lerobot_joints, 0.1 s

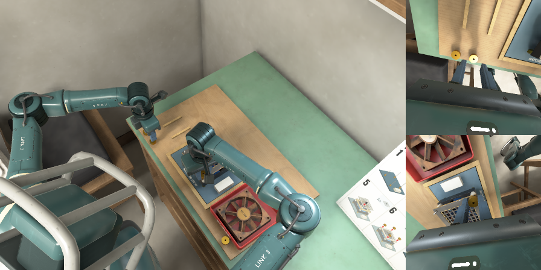R joints 93 17 -92 97 -87 89 -158, 426 -12 911, 0 0 -100, -84 54 0, 22. L joints 91 49 -96 98 -90 85 24, 481 234 875, 1 0 -100, -42 -91 0, 32. Torso joints 332. Base. Camera 39 -272 1854, 45 30 -84, 51 -86 -3
{"right_j1.pos": 93.5, "right_j2.pos": 17.4, "right_j3.pos": -91.9, "right_j4.pos": 96.8, "right_j5.pos": -86.7, "right_j6.pos": 88.8, "right_j7.pos": -158.2, "right_grip.pos": 20, "left_j1.pos": 91.3, "left_j2.pos": 48.5, "left_j3.pos": -96.0, "left_j4.pos": 97.9, "left_j5.pos": -90.1, "left_j6.pos": 84.5, "left_j7.pos": 24.4, "left_grip.pos": 30, "t1.pos": 331.8, "forward.pos": 0.0, "left.pos": 0.0, "turn_left.pos": 0.0}

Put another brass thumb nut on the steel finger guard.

{"right_j1.pos": 93.5, "right_j2.pos": 17.5, "right_j3.pos": -92.0, "right_j4.pos": 96.7, "right_j5.pos": -86.6, "right_j6.pos": 88.7, "right_j7.pos": -145.4, "right_grip.pos": 16, "left_j1.pos": 91.3, "left_j2.pos": 48.5, "left_j3.pos": -96.0, "left_j4.pos": 97.9, "left_j5.pos": -90.0, "left_j6.pos": 84.5, "left_j7.pos": 24.4, "left_grip.pos": 30, "t1.pos": 331.8, "forward.pos": -0.1, "left.pos": 0.0, "turn_left.pos": 0.0}
